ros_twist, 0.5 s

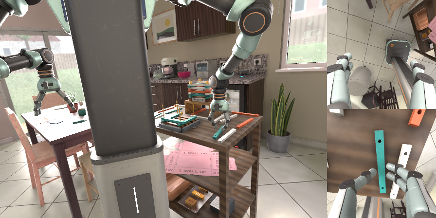R 147 -469 35, 0 0 -100, -74 -67 0, 21, tips 0 -20 145, 12 19 147, -12 19 146. L 259 299 221, 0 0 -100, 0 -100 0, 126, tips 0 75 145, 12 -74 147, -12 -74 147. Base. Camera -626 -9 385, 94 -21 -26, -24 -97 -9

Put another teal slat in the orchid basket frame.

right_twist: {linear: {x: -0.001, y: 0.000, z: -0.031}, angular: {x: 0.00, y: 0.00, z: 0.00}}
right_gripper: {position: 0.001}
right_thumb: {thumb_x: 0.000, thumb_y: 0.009, thumb_z: 0.002}
right_index: {index_x: 0.000, index_y: -0.014, index_z: 0.002}
right_middle: {middle_x: 0.000, middle_y: -0.011, middle_z: 0.000}
left_twist: {linear: {x: -0.001, y: 0.000, z: 0.000}, angular: {x: 0.00, y: 0.00, z: 0.00}}
left_gripper: {position: 0.126}
left_thumb: {thumb_x: 0.000, thumb_y: 0.000, thumb_z: 0.000}
left_index: {index_x: 0.000, index_y: 0.000, index_z: 0.000}
left_middle: {middle_x: 0.000, middle_y: 0.000, middle_z: 0.000}
cmd_vel: {linear: {x: 0.000, y: 0.000}, angular: {z: 0.000}}
